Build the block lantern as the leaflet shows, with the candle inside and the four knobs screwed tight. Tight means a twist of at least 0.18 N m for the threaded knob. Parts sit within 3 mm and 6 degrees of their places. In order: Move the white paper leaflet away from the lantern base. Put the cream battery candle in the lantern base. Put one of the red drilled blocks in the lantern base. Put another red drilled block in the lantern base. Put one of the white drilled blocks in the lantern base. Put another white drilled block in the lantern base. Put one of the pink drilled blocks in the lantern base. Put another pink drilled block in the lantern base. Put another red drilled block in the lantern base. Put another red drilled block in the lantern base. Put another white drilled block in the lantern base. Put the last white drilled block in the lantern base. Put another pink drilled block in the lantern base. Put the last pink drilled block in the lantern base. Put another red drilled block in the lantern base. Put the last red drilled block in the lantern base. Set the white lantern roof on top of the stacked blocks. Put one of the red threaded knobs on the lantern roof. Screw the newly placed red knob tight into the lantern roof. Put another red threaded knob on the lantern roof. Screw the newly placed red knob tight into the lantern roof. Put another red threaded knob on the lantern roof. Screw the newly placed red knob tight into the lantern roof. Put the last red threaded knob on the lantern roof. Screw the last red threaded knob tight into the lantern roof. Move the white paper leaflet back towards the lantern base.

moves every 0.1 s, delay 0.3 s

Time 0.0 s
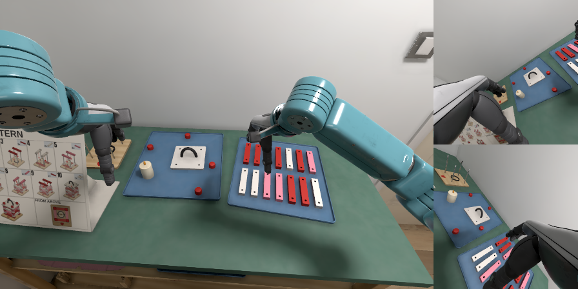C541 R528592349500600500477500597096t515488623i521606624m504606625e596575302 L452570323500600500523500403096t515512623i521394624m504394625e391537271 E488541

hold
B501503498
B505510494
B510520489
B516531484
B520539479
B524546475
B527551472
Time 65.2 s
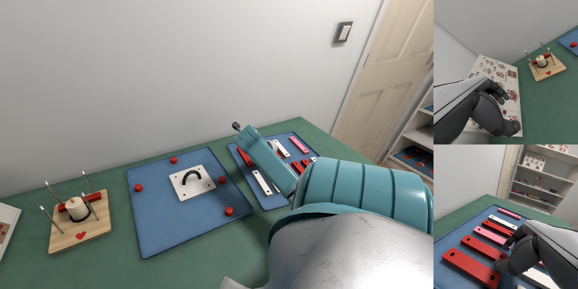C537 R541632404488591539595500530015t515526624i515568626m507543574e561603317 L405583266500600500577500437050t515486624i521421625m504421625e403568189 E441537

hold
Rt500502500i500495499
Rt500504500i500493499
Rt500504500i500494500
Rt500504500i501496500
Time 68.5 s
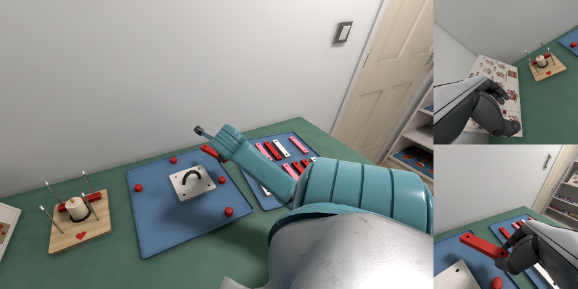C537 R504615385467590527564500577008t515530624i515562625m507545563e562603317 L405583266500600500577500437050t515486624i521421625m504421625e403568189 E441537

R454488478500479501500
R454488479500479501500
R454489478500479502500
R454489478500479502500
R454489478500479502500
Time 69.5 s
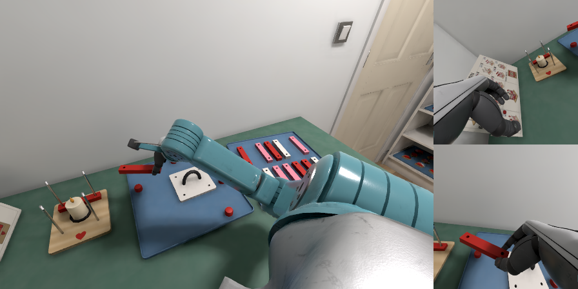C537 R455602359454589496493501600008t515530624i515562625m507545563e542600329 L406583266500600500577500437050t515486624i521421625m504421625e403568189 E441537

R456492479499483502500
R458495480499487502500
R461498481500491501500
R465501483500495501500
R471503486
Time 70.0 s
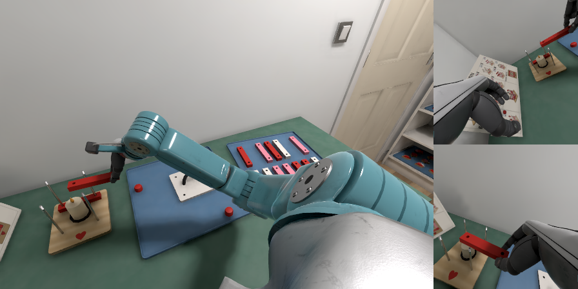C537 R433598348457588481461501592008t515530624i515562625m507545563e524597332 L406583266500600499577500437050t515486624i521421625m504421625e403568189 E441537

R478503489
R488501493
R496501498
hold
R500500500
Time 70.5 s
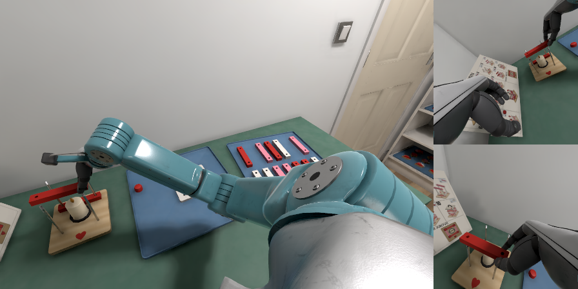C537 R415598339458588477453501588008t515530624i515562625m507545563e510596328 L406583266500600500577500437050t515486624i521421625m504421625e403568189 E441537

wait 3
R499504501501500498500
R497508501502501497500
R497509500502501497500
R499508500
R500508500
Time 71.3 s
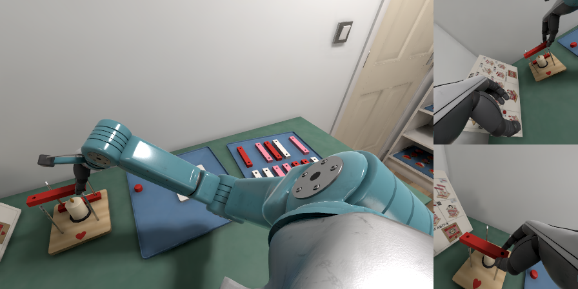C537 R415599339458588478453500588008t515530624i515562625m507545563e509596328 L406583266500600500577500437050t515486624i521421625m504421625e403568189 E441537

R500507500t502514496i502487495
R500504500
hold
hold
hold
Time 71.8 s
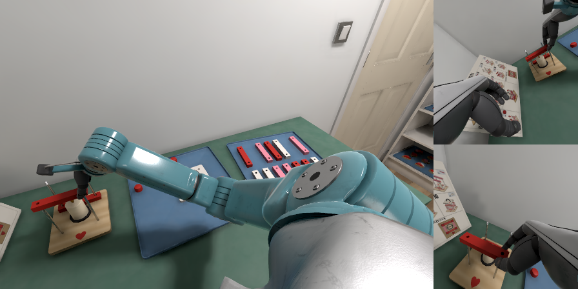C537 R414603339461590480454500589008t515530624i515562625m507545563e508597327 L406583266500600500577500437050t515486624i521421625m504421625e403568189 E441537

hold
R500505501500499500500t502511497i502490497
R500510502t502509498i501491498
R500514502500499500500t502508498i501493498
R500516501t501507498
R500517500t501507498i501494498
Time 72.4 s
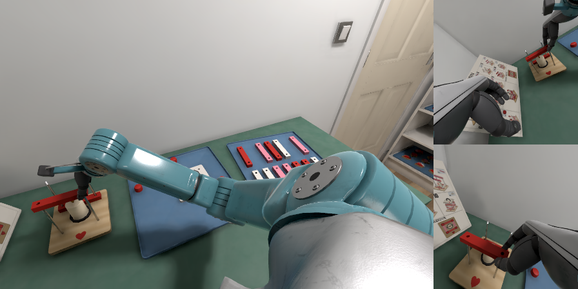C537 R414604339461590479454500589008t516530624i515561625m507545563e509597327 L406583266500600500577500437050t515486624i521421625m504421625e403568189 E441537

R500517500t501506498
R500517500t501506499i501495499e506503499
R500517500
R500516500i501496499
R500516500m500500501
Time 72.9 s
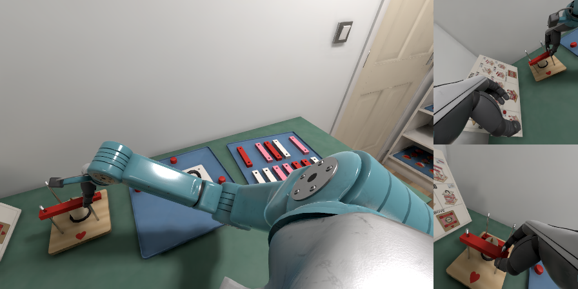C537 R414613339461590479453500588009t516529624i516561625m507545563e512600325 L406583266500600500577500437050t515486624i521421625m504421625e403568189 E441537

R500517500
R500517500
R500517500
R500517500
R500517501
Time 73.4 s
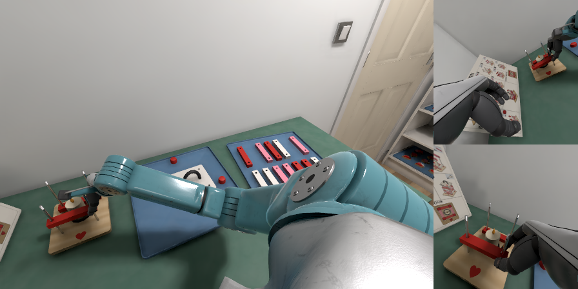C537 R414622339461590479453500588009t516529624i516562625m507545563e515602323 L406583266500600500577500437050t515486624i521421625m504421625e403568189 E441537

R500515501
R500512500
R500510500t500504499i500497499
Rt500501500i500499500
Rt500499500i500501500
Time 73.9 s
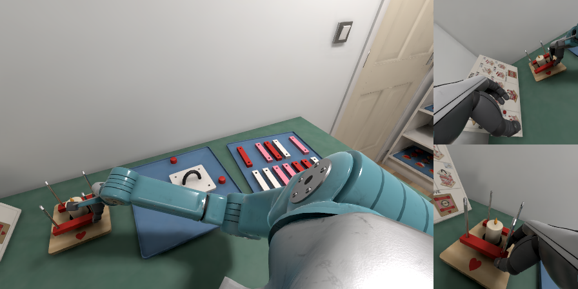C537 R414630339461590479453500588009t516529624i516562625m507545564e516604321 L406583266500600500577500437050t515486624i521421625m504421625e403568189 E441537

R500500501t500498500i500501500
Rt500498500i500502500
Rt500497500i500503500
hold
Rt500498500
Rt500498500
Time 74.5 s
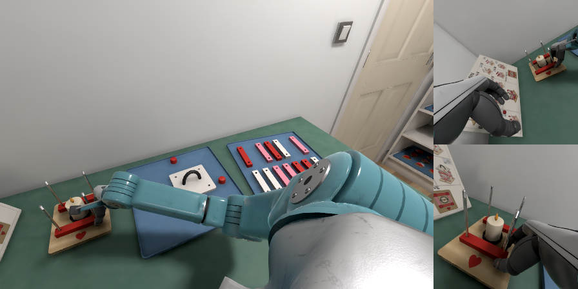C537 R414633339461590479453500588012t516527624i516564625m507545564e517604321 L406583266500600500577500437050t515486624i521421625m504421625e403568189 E441537

hold
Rt500499500
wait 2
R509495504t500501500
R518489509
R522478511i500501500m500499504
R524470512500499500500t499501500m500500506e519490518
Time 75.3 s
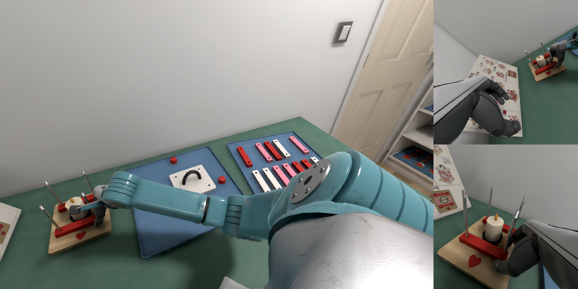C537 R414633339461590479453500588016t516524624i516566625m507545564e517604321 L406583266500600500577500437050t515486624i521421625m504421625e403568189 E441537

R530471514502496498500m499500506
R537477518504493495500i499501500m499500506
R543488520506490493500m500499504
R546497521508488493500m500499503
R547502521508487493500m500500502
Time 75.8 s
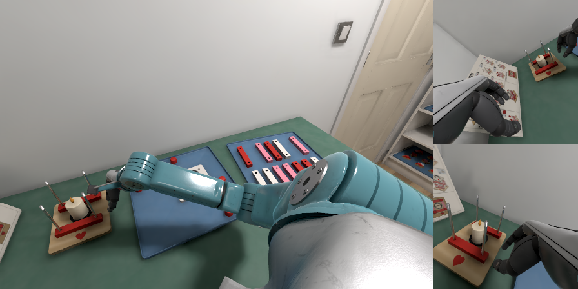C537 R426621346462590480451499587015t516525624i516567625m507544569e527601328 L406583266500600500577500437050t515486624i521421625m504421625e403568189 E441537

R547502521508487492500
R547502521508487492500
R548502521507487492500
R548502521508487492500
R548502521508487493500
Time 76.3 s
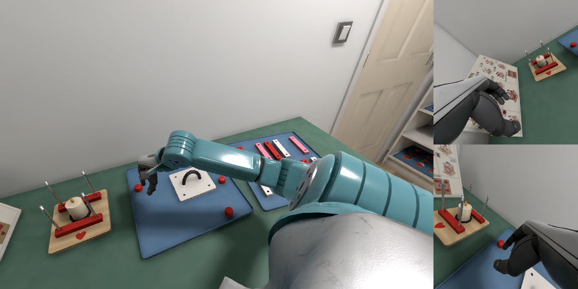C537 R451619357477596487433495574015t515526624i515568625m506543573e550589338 L405583266500600500577500437050t515486624i521421625m504421625e403568189 E441537

R547502520508487493500e536470494
R547502520509487493500e531490484
R548504521509488494500
R549504521510488494500
R549503521510487494500
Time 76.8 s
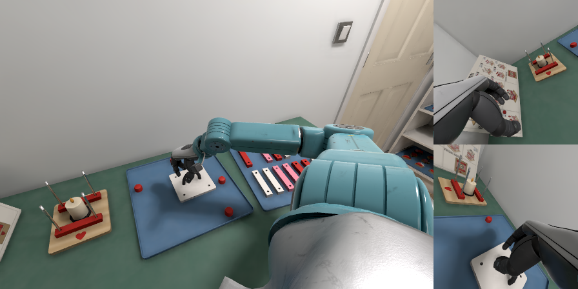C537 R476620369492600498417494555015t515526624i515568625m506543574e572569341 L405583266500600500577500437050t515486624i521421625m504421625e403568189 E441537

R550503521510487495500
R549503520510488496500
R549503520511488496500
R549504520511487496500
R549504521511487497500
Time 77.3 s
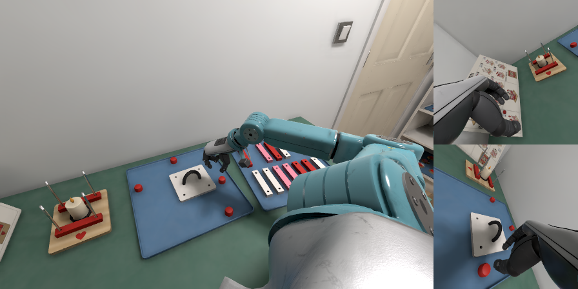C537 R502621381499599515406494533015t515526624i515568625m506543574e586569329 L406583266500600500577500437050t515486624i521421625m504421625e403568189 E441537

R550504521511487498500
R550504520511487498500
R549504520512487498500
R549503521512487498500
R550503521512487499500
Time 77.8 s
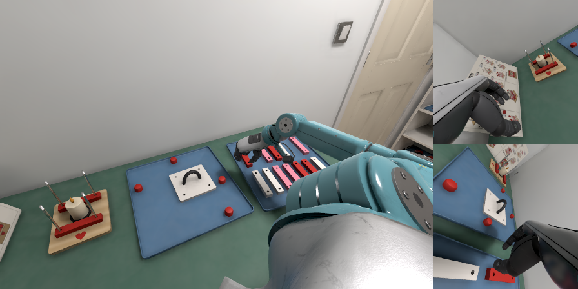C537 R528623392498594533401494510015t515526624i515568625m506543574e593571318 L406583266500600500577500437050t515486624i521421625m504421625e403568189 E441537

R550504521511487499500
R549505521511487498500
R547504520511487498500
R539503516509490498500
R527502512507493498500
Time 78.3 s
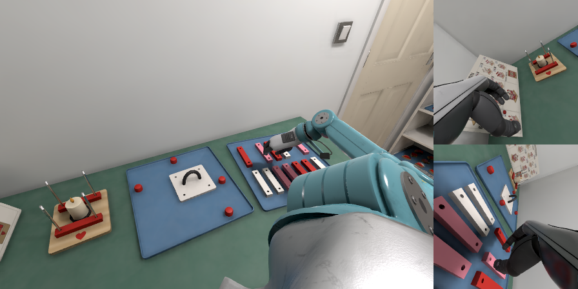C537 R555624404488585551401495485015t515526624i515568625m506543574e591577317 L406583266500600500577500437050t515486624i521421625m504421625e403568189 E441537

R514501507
R505501503501499499500
hold
hold
hold
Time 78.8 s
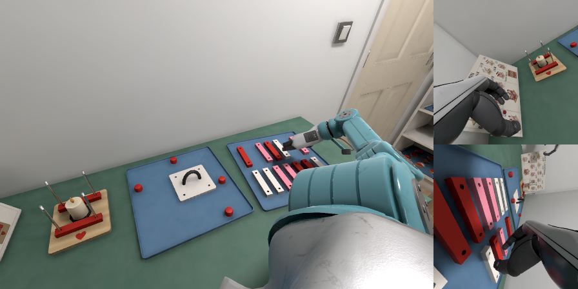C537 R571625412480578560405500469015t515526624i515568625m506543574e584573328 L406583266500600500577500437050t515486624i521421625m504421625e403568189 E441537

hold
R500507500500501500500
R499514500500502500500
R499517500500502500500
R500516500
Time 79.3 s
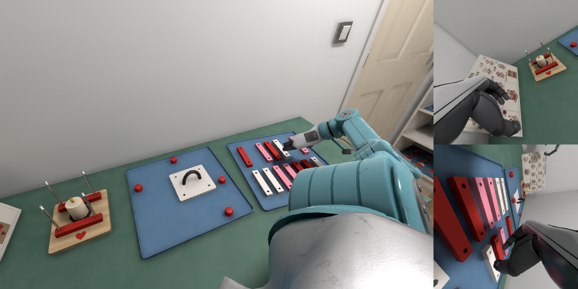C537 R572625412480578560405500469015t515526624i515568625m506543574e584573328 L406583266500600500577500437050t515486624i521421625m504421625e403568189 E441537

R500513500500501500500
R500510500
R500506500
hold
R500501500
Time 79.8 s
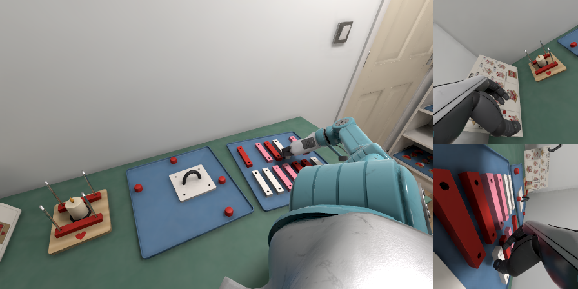C537 R571633412482578560404500472015t515526624i515568625m506543574e581576329 L406583266500600500577500437050t515486624i521421625m504421625e403568189 E441537

Rt500503500i500498500
Rt500505500i501495500
hold
Rt499504500i500495500
Rt500499500i499500500
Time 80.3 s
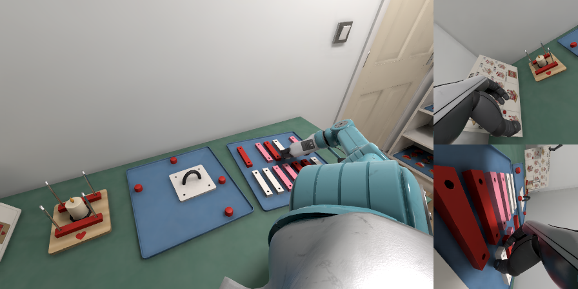C537 R571634412482578560404500472013t515527624i515567625m506543574e580576330 L406583266500600500577500437050t515486624i521421625m504421625e403568189 E441537

Rt500505498i500495498
Rt501511497i502489497m500500497
Rt502516495i503485495
Rm500500497
Rm500500497
Rm500500497
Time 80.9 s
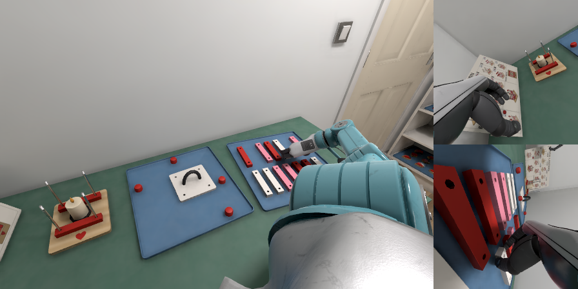C537 R571635412482578560404500472008t515530624i515563625m506544573e580576330 L406583266500600500577500437050t515486624i521421625m504421625e403568189 E441537

Rm500500497
Rm500500497
hold
Rm500500497
hold
Rm500500497
R500498500
R500487500
R497477498m500501499e517493487
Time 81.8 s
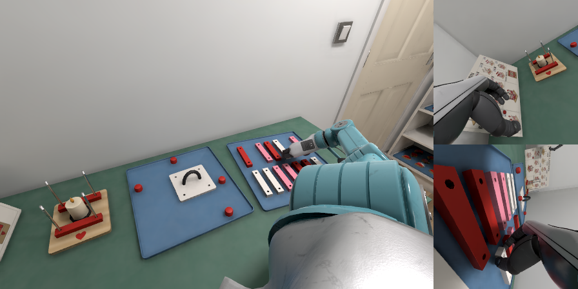C537 R571635412482578560404500472007t516531624i516563625m506544566e580576330 L406583266500600500577500437050t515486624i521421625m504421625e403568189 E441537

R484474492e522498477
R469477485500499500500e521504471
R458483480501498500500e517507470
R452488477
R450490477501498501500
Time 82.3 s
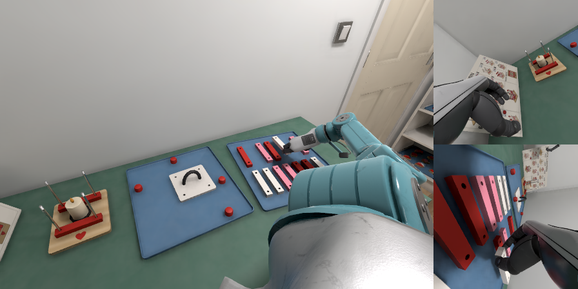C537 R570628412483578560404500472007t516531624i516563625m506544563e586575325 L406583266500600500577500437050t515486624i521421625m504421625e403568189 E441537

R450490477501497501500
R451491477501497501500
R451491477501498501500e504499493
R451491476501498501500e503497497
R450490476501497501500e501496502
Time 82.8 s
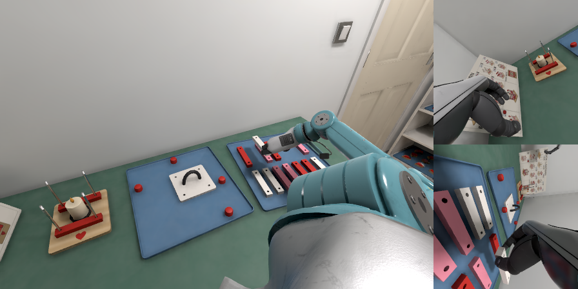C537 R545620399481577561405501469008t516531624i516563625m506545563e593578312 L406583266500600500577500437050t515486624i521421625m504421625e403568189 E441537

R451491477e499496507
R451491477500498501500e497496511
R451491477501498501500e495496514
R451491476501498501500
R451491476500498501500
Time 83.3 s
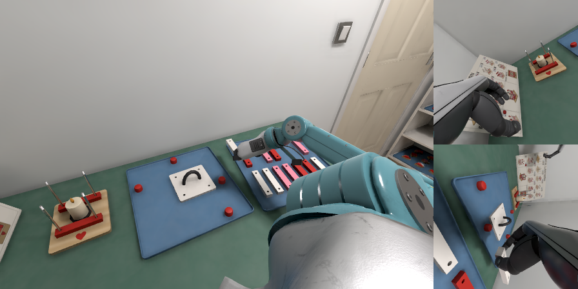C537 R518615386479576561406501466008t516531624i516563625m506545563e594576312 L405583266500600499577500437050t515486624i521421625m504421625e403568189 E441537

R450491477500498501500
R451491477501498501500
R451491476501498501500
R451492476500498501500
R451492476500498501500e465500531
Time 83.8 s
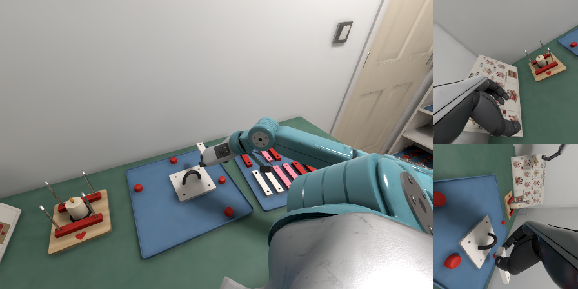C537 R492610374476575561407501463008t516531624i516563625m506545563e588575322 L405583266500600500577500437050t515486624i521421625m504421625e403568189 E441537

R452492477500498501500e461504528
R453492478500498500500e456512522
R453493478500498500500e451522513
R451493477500498501500e445529505
R450492476500497501500e442530499
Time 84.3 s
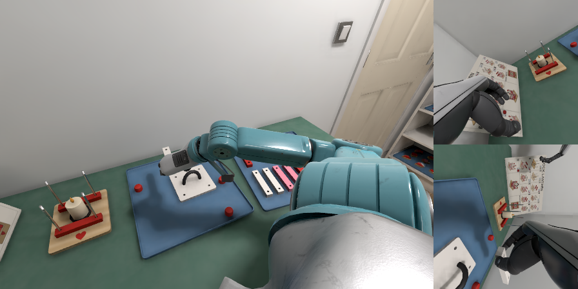C537 R466606361474574562408500460008t516531624i516563625m506545563e571576337 L406583266500600499577500437050t515486624i521421625m504421625e403568189 E441537

R450492476501497501500t503514496e440525496
R450492476
R450492475501498501500
R451491475501497501500
R452492476
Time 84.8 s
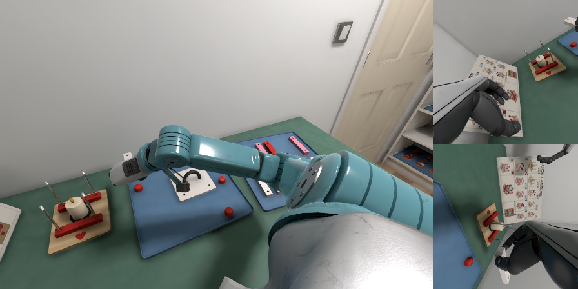C537 R441602349471573562410501457008t516531624i516563625m506545563e542589340 L406583266500600499577500437050t515486624i521421625m504421625e403568189 E441537

R453494478500498501500
R456496479
R460499480
R463501482
R469503485
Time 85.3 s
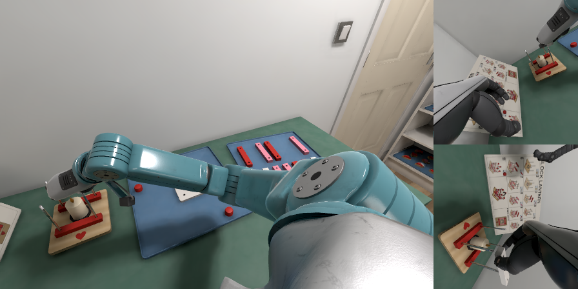C537 R415598336469572561411501454008t517531624i516562625m506545563e512593333 L406583266500600500577500437050t515486624i521421625m504421625e403568189 E441537

R476503489
R486502493
hold
hold
hold
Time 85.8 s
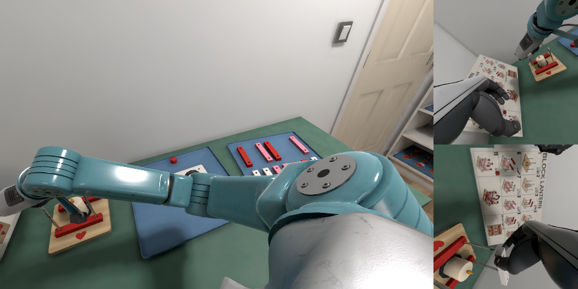C537 R397599327468572561411500454008t517531624i516562625m506545563e496591325 L406583266500600500577500437050t515486624i521421625m504421625e403568189 E441537

Rt500515496
hold
hold
R499504502500498498500
R498508503500497497500
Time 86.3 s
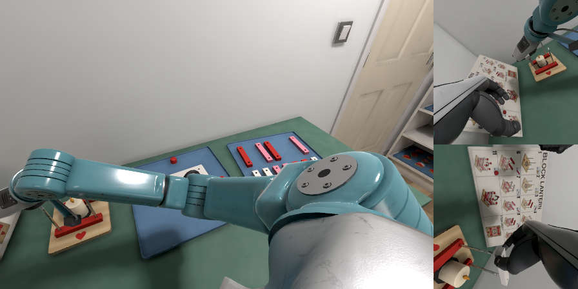C537 R395599326468572561411500454008t517531624i516563625m506545563e495591324 L406583266500600500577500437050t515486624i521421625m504421625e403568189 E441537

R498509502500498498500
R499508501500499499500
R500508500
R500507500
hold
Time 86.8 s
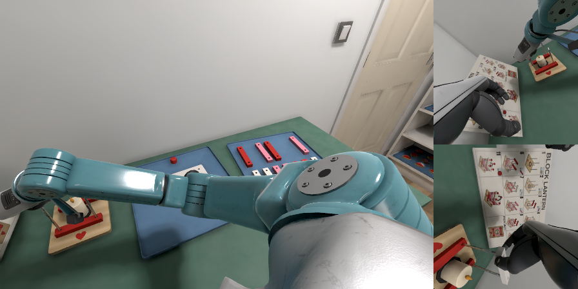C537 R395601327468573560413502451008t516531624i516563625m506545563e495590325 L406583266500600500577500437050t515486624i521421625m504421625e403568189 E441537

hold
hold
hold
hold
R501503500t504514496
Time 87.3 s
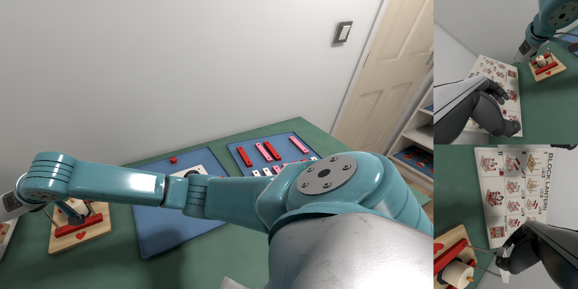C537 R394603327468573560413502451007t514531624i516563625m506545563e495591324 L405583266500600500577500437050t515486624i521421625m504421625e403568189 E441537

R501500500
R500498501
R500496501
hold
hold
hold
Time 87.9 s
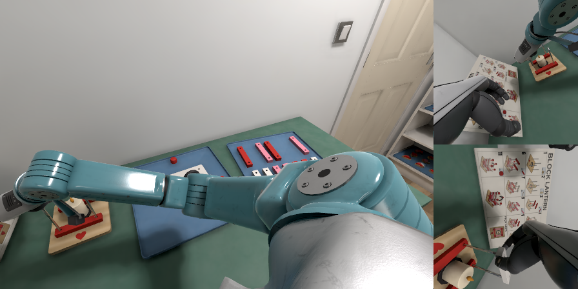C537 R395602327468573560413503451008t516531624i516563625m506545563e495590325 L406583266500600500577500437050t515486624i521421625m504421625e403568189 E441537

hold
hold
R500497500
R500495500
hold
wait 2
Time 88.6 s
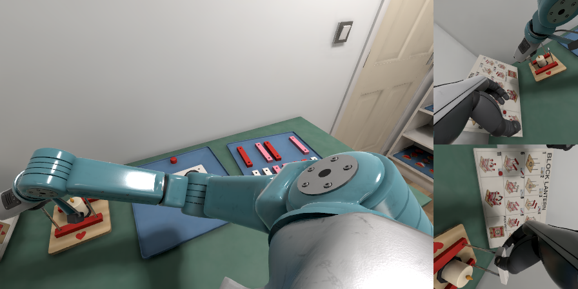C537 R395601327469573560413503451008t517531624i516563625m506545563e494590325 L406583266500600500577500437050t515486624i521421625m504421625e403568189 E441537

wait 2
R500504499501501501500
R500508498501502502500
R500509498
R500508499
R500506500
